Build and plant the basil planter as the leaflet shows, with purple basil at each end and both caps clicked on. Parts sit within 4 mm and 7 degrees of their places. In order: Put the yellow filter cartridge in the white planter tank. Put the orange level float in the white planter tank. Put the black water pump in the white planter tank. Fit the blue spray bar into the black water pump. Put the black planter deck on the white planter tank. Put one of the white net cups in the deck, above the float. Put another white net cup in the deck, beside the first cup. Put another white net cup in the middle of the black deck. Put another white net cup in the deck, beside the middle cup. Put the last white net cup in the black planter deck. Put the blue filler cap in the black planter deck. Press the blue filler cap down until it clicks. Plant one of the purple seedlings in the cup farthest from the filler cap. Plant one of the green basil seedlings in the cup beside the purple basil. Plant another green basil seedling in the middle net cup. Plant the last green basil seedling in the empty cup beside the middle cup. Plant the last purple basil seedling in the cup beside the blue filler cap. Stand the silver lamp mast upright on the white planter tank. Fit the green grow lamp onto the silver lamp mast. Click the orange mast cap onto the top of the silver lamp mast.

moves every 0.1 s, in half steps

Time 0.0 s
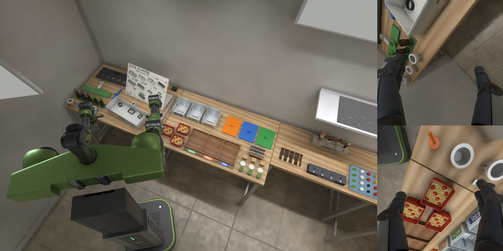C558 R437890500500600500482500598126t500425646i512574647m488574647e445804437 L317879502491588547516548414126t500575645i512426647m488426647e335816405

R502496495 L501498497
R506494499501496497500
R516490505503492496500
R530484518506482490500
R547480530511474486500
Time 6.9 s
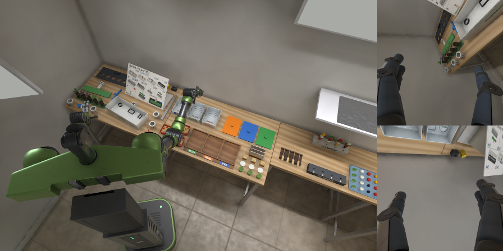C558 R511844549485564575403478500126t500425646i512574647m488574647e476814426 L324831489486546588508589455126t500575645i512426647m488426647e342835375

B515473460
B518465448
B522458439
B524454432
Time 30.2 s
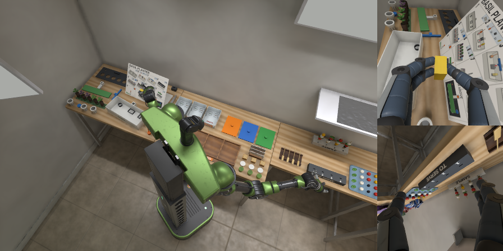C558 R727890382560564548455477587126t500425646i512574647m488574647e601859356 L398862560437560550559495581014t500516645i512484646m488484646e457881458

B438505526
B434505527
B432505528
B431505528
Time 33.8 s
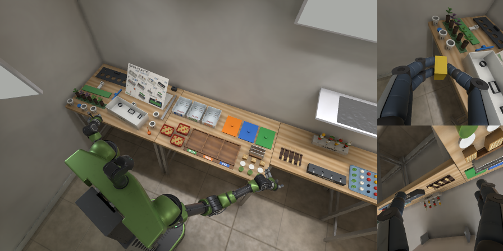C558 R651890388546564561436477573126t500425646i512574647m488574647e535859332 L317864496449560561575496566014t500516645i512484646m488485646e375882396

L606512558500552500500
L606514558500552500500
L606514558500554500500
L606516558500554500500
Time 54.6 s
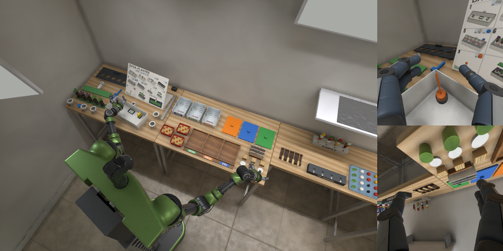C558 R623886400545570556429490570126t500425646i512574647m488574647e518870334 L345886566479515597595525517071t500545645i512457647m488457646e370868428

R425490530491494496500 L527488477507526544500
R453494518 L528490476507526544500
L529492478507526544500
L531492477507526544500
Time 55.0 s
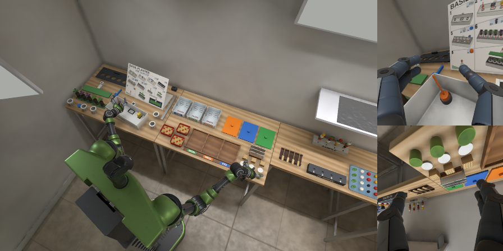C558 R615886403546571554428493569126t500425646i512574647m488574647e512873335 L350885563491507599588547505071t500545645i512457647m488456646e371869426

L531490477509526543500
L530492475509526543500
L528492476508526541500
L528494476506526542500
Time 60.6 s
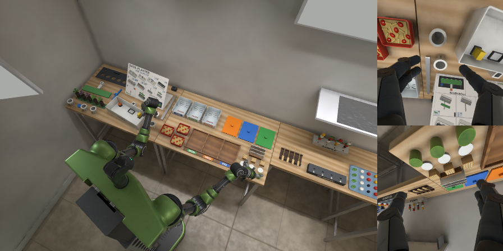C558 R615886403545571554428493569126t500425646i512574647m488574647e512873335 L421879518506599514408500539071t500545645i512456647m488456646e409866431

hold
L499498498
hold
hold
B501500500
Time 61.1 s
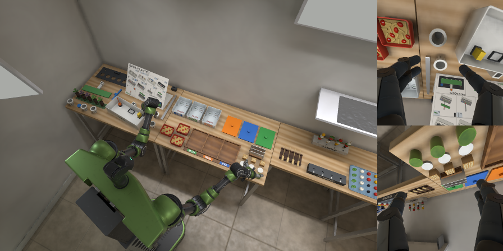C558 R616886403545571554428493569126t500425646i512574647m488574647e512873335 L421879518506599514408500539071t500545645i512456647m488456646e409866431

B506499500
B512498500
B519498500
B525497500
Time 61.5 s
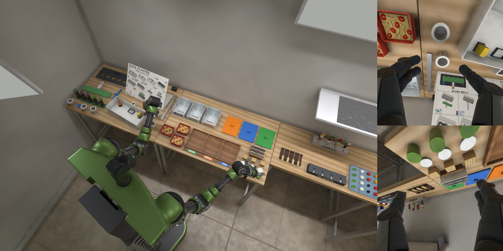C558 R620886407545571554428493569126t500425646i512574647m488574647e516873338 L425879522506599515408500539071t500545645i512456647m488456646e412866434

B531496500
B535496500
B540495499
B544494499
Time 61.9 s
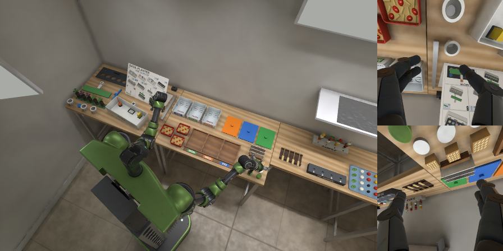C558 R632886418545571554428493569126t500425646i512574647m488574647e527873348 L437879533506599514408500539071t500545645i512456647m488456646e423866445

B548494500
B551494500
B554493499
B555493499
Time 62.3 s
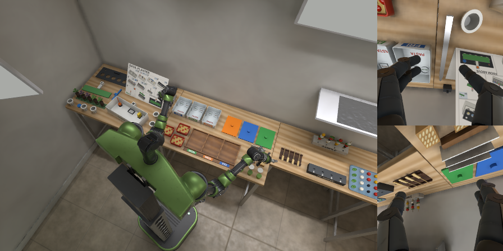C558 R648886433545571554428493569126t500425646i512574647m488574647e543873363 L454880548506599514408500539071t500545645i512456647m488456646e439866460

B555493500
B555493500
B555493499
B553494499
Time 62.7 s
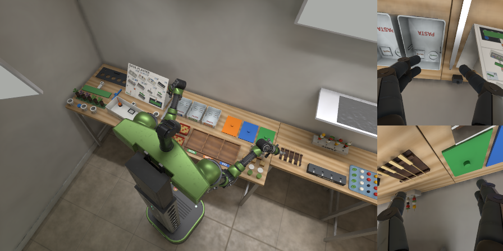C558 R666886449546571554428493569126t500425646i512574647m488574647e560873379 L472879564506599514408500539071t500545645i512456647m488456646e457866476

B551494500
B548494500
B545494499
B540495499
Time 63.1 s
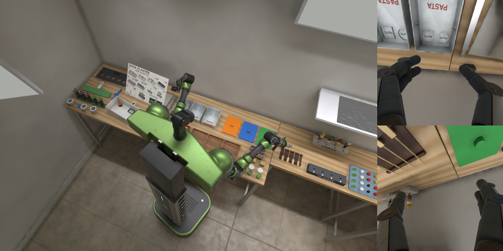C558 R681886463546571554428493569126t500425646i512574647m488574647e576873393 L487880579506599514408500539071t500545645i512456647m488456646e473866490

B535496500
B530496500
R496496497500500500500 B525497500
B519498500
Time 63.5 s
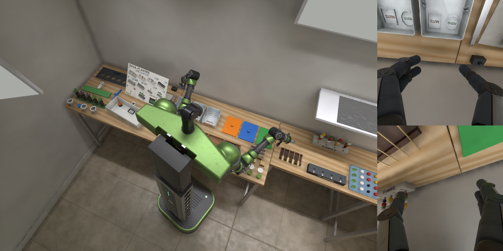C558 R690886471545571554428493569126t500425646i512574647m488574647e586873402 L496879587506599514408500539071t500545645i512456647m488456646e483866499

B512499500
B506499500
hold
hold
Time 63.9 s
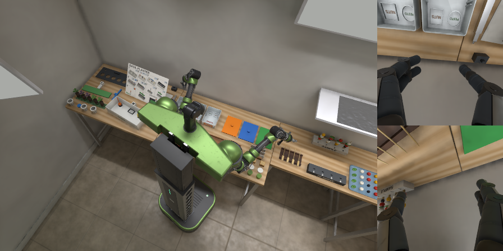C558 R692886473545571554428493569126t500425646i512574647m488574647e588873405 L498879588506599514408500539071t500545645i512456647m488456646e485866502

hold
hold
hold
L488506508t500505500i500495500m500495500
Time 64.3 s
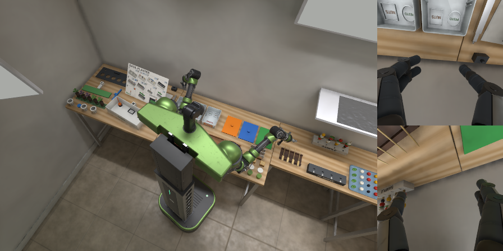C558 R692886473545571554428493569126t500425646i512574647m488574647e588873405 L498880589506599514408500539071t500545645i512456647m488456646e485866502

L472514519
L449526537
L433536553t500502500
L421546565
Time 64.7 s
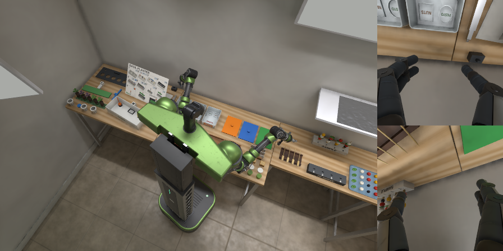C558 R692886472545571554428493569126t500425646i512574647m488574647e588873405 L490884595506599514408500539081t500550645i512452647m488452646e482865504

L412552574500500500500i500499500m500499500
L409554576
L407552577
L410552574
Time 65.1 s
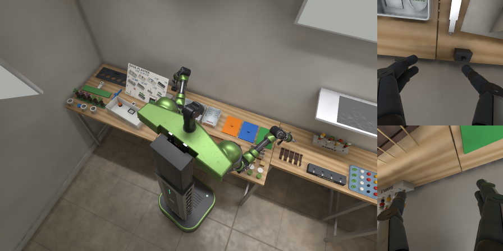C558 R692886473545571554428493569126t500425646i512574647m488574647e588873405 L476893607506599513408500539081t500550646i512451647m488451646e477861510

L414548569
L428540557
L446530544
L466516526
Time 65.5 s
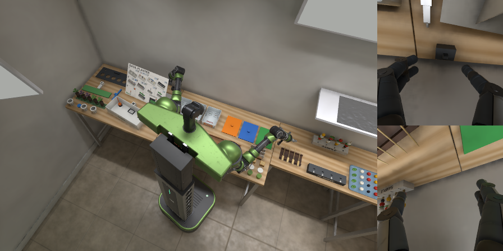C558 R692886473545571554428493569126t500425646i512574647m488574647e588873405 L465899617506599513408500539081t500550646i512451647m488451646e472856516

hold
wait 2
L498498496
hold
hold
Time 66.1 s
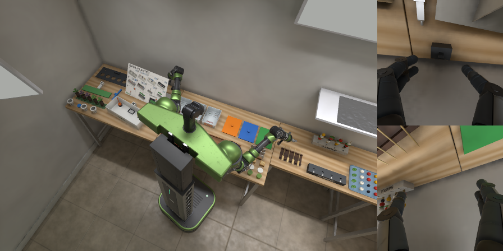C558 R692886473545571554428493569126t500425646i512574647m488574647e588873405 L464900618506599514408500539081t500550646i512451647m488451646e471855517

hold
hold
L500496496
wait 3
L500518496498502501500t500496500i500504500m500505500
L500538496t500495500i500505500
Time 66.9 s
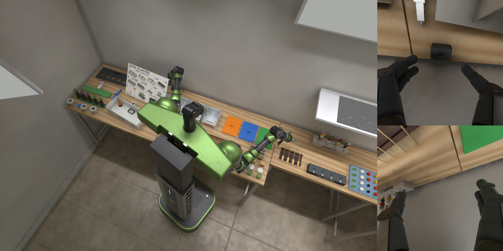C558 R692886473545571554428493569126t500425646i512574647m488574647e588873405 L464901618506599514408500540078t500548646i512453647m488453646e471855517

L498560496t500495500i500505500m500505500
L498568496t500495500i500505500m500505500
L498564496t500495500i500505500m500505500
L500552496t500495500i500505500m500505500
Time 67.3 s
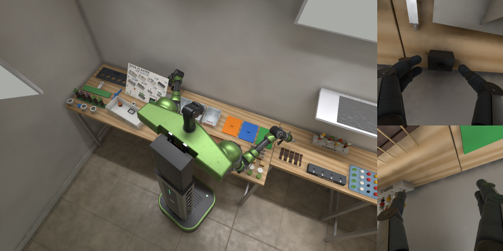C558 R692886473545571554428493569126t500425646i512574647m488574647e588873405 L464911617506599513408500540066t500542646i512459647m488459646e471855517

L500532496t500495500i500505500m500505500
Lt500495500i500505500m500505500
Lt500495500i500505500m500505500
Lt500495500i500505500m500505500
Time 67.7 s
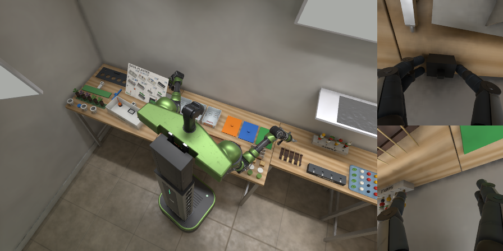C558 R692886473545571554428493569126t500425646i512574647m488574647e588873405 L464915617506599513408500540055t500537646i512464647m488464646e471856516

L499498498t500495500i500505500m500505500
Lt500495500i500505500m500505500
Lt500495500i500505500m500505500
Lt500499500i500505500m500501500
Lt500495499i500503499m500503499
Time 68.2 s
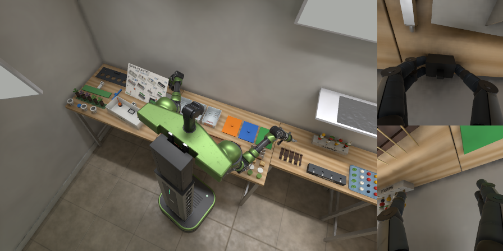C558 R692886473545571554428493569126t500425646i512574647m488574647e588873405 L464915617506599513408500540048t500533646i512469647m488468647e470856516

Lt500486496i500509498m500509498
Lt500478493i500515496m500516496
Lt500478493i500517496m500517496
Li500518496m500518496
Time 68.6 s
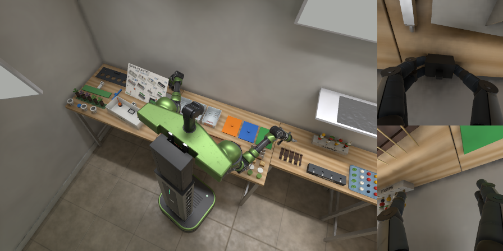C558 R692886473545571554428493569126t500425646i512574647m488574647e588873405 L464915617506599513408500540044t500530645i512469647m488469646e470856516

hold
R496498497 L501494497
R483498502500494500500 L499478498
R465498507500486500500 L496458502
R438498514498474501500 L491426509499500498500
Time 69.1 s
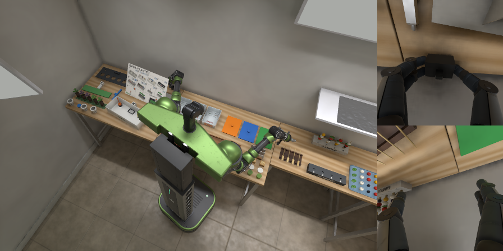C558 R689886474543571556426493566126t500425646i512574647m488574647e587873405 L463911618506599513408500540044t500530645i512469647m488469646e470855516

R413498520498466501500 L484398517495502496500
R394498525496458502500 L480374522495502494500
R382498529496454502500 L476360524495502494500
R379496531496452502500 L473354523495500494500
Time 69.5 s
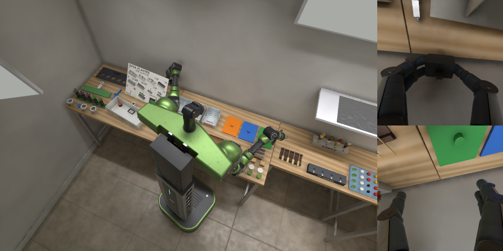C558 R672886478530573562413494549126t500425646i512574647m488574647e580877401 L460893621509599510409504541044t500530645i512469647m488469646e469850522

R377496532498450501500 L470350520497500495500
R379496531498450501500 L464350517497502495500
R377498532498450501500 L455352512497502495500
R378498534496450502500 L441358508497502495500
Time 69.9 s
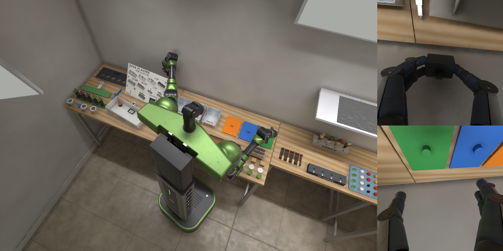C558 R652885484512574566403494524126t500425646i512574647m488574647e573880397 L455870625512599509409507541044t500530645i512469647m488469646e465840529

R378496534496450500500 L427366502498502496500
R378496534496450500500 L408380491498504496500
R377496532497450499500 L392396482
R377498532497450499500 L378416468501504497500
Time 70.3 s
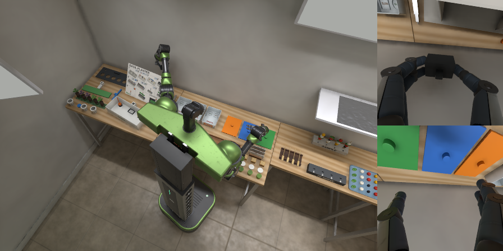C558 R632885490494576565400495497126t500425646i512574647m488574647e568882396 L440851624514599507410509543044t500530645i512469647m488469646e458830533

R377496532497450499500 L370434457501504497500
R378498534497452499500 L366450445502504499500
R378498534498452501500 L368462435502504499500
R378498534498450501500 L371474425502506499500
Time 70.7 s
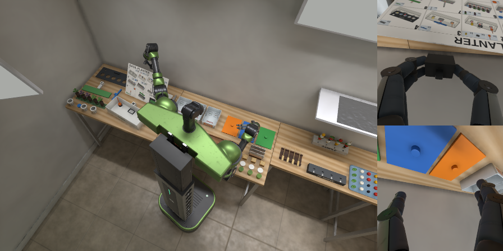C558 R612885496478577560404495471126t500425646i512574647m488574647e564883395 L419844616515599508411510545044t500530645i512469647m488469646e446830531

R378496534497450499500 L375480414503506501500
R381496535497452499500 L379486405503506501500
R386496532497454499500 L386490397504506503500
R406496526499462498500 L391496390
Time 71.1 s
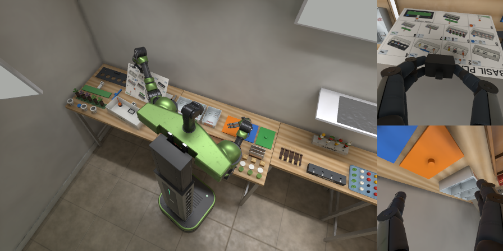C558 R593885501464578551415495448126t500425646i512574647m488574647e562883397 L400842602515598509413508548044t500530645i512469647m488469646e435836525

R427498520499470498500 L399500383502506504500
R454498510 L407506377502506504500
R477498503500490500500 L414510373503506505500
L423518369503506505500
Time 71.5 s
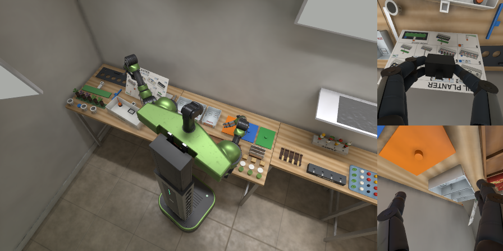C558 R586884504460579547421496439126t500425646i512574647m488574647e561882399 L385843583513599510414506551044t500530645i512469647m488469646e427844515

L430526365504506507500
L439540365
L445556371501504506500
L450578386
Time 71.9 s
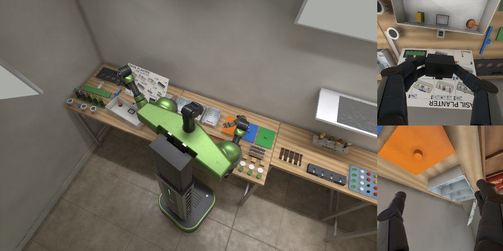C558 R586884503459578547421496439126t500425646i512574647m488574647e561882399 L375850563510599512415502553044t500530645i512469647m488469646e422855502

L455598404
L463618424
L473632444
L484642461
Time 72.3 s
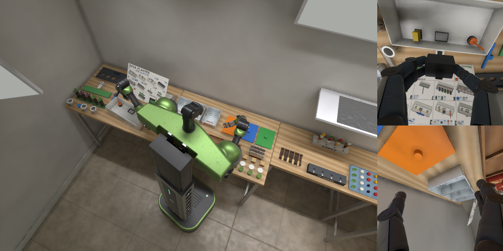C558 R586884503459578547421496439126t500425646i512574647m488574647e561882399 L369869552509599511416502553044t500530645i512469647m488469646e425866489

L492646475
L497646486
L498640492
L499620494
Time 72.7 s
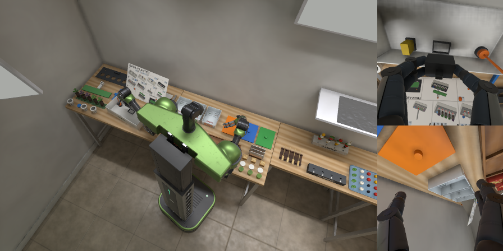C558 R586884504459578547421496439126t500425646i512574647m488574647e561882399 L368892550510599511416502554044t500530645i512469647m488469646e432873480

L500594496
L500558496
hold
Lt500480495i500519495m500518495
